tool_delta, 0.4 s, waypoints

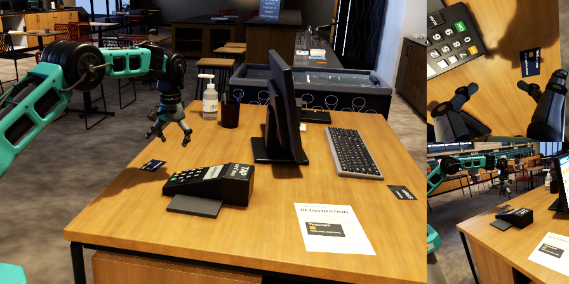R -107 414 1080, 4 100 3, -85 2 53, 60, tips 0 -39 115, 19 85 110, 0 37 116, -19 86 108. Camera 517, 1 36 93, 100 -2 0

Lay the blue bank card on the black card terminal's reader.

R496592556497506479501t500500499i500502499m500500501r500500500
